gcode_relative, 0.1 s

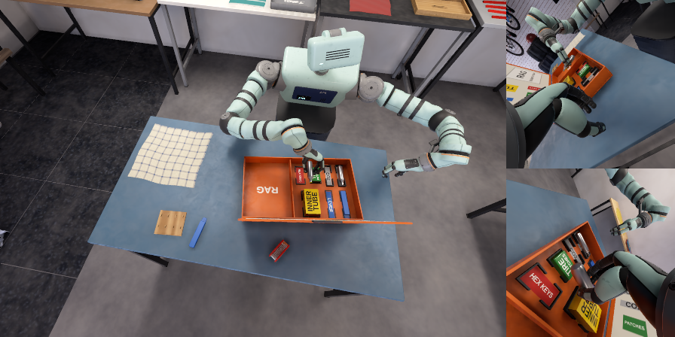R 575 5 88, 33 3 -94, -12 99 -1, 16, tips 13 24 104, 18 53 106, 3 54 105. L 539 309 89, -1 0 -100, -11 99 0, 29, tips 12 -19 105, 18 -60 105, 3 -60 105. Base. Camera 1046 -153 879, -49 -6 -87, -16 99 2

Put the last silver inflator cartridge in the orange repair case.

T1 G91 G1 X-10.2 Y21.5 Z-2.0 A-0.1 B0.6 C0.2 S1.4
T2 G91 G1 X0.0 Y0.0 Z0.0 A0.0 B0.0 C0.0 S28.6
